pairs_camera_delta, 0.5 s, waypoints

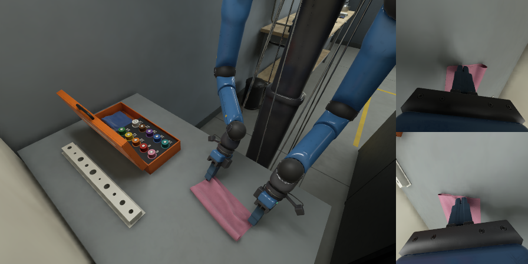R 47 184 793, -44 85 31, 62 4 79, 2. L 194 309 671, -44 85 31, -61 -3 -79, 1. Base. Camera 701, 4 -73 -69

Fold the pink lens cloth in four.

R: position x=+4 y=-2 z=+2 rotation rx=-0.1 ry=+0.0 rz=+0.0 grip=+19 | L: position x=+0 y=-1 z=+0 grip=+20 | base forward=+0 left=+0 turn_left=+0.0
